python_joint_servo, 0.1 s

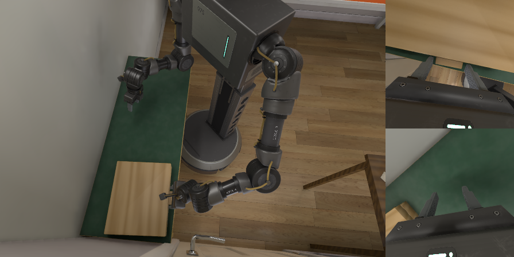R joints 0 -7 5 113 -40 -101 94, 434 -212 121, 24 -3 -97, -86 -47 -20, 58. L joints 37 37 -52 76 -55 -27 56, 559 286 64, 28 -25 -93, -66 -75 0, 77. Torso joints 906. Base. Camera 602 440 1155, -29 -31 -91, -77 63 3
right.servo_j([0.000, -0.117, 0.093, 1.974, -0.691, -1.763, 1.640])
right.gripper.move(0.058)
left.servo_j([0.647, 0.653, -0.906, 1.319, -0.955, -0.476, 0.977])
left.gripper.move(0.077)
torso.move(0.906)
base.move(0.000, 0.000, 0.000)

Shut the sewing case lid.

left.servo_j([0.649, 0.670, -0.897, 1.352, -0.980, -0.482, 1.002])
